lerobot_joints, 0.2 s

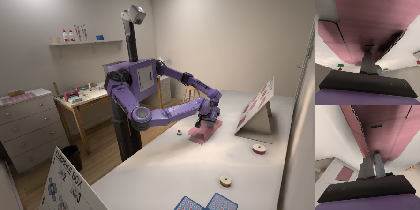R joints 57 30 110 88 -89 -67 -8, 561 -5 48, 21 53 -82, -96 27 -7, 0. L joints 61 31 102 77 -61 -69 -56, 540 24 21, -5 -62 -78, 95 -26 15, 0. Torso joints 750. Camera 666 -904 552, -43 82 -37, 90 43 -9
{"right_j1.pos": 56.7, "right_j2.pos": 29.9, "right_j3.pos": 110.0, "right_j4.pos": 87.8, "right_j5.pos": -89.1, "right_j6.pos": -67.2, "right_j7.pos": -7.7, "right_grip.pos": 0, "left_j1.pos": 60.9, "left_j2.pos": 30.6, "left_j3.pos": 102.2, "left_j4.pos": 77.2, "left_j5.pos": -61.0, "left_j6.pos": -69.0, "left_j7.pos": -55.6, "left_grip.pos": 0, "t1.pos": 750.3}

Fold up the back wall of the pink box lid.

{"right_j1.pos": 56.1, "right_j2.pos": 30.1, "right_j3.pos": 109.1, "right_j4.pos": 86.8, "right_j5.pos": -89.9, "right_j6.pos": -67.0, "right_j7.pos": -8.2, "right_grip.pos": 1, "left_j1.pos": 60.8, "left_j2.pos": 29.9, "left_j3.pos": 101.8, "left_j4.pos": 76.0, "left_j5.pos": -61.3, "left_j6.pos": -69.3, "left_j7.pos": -55.7, "left_grip.pos": 0, "t1.pos": 749.3}
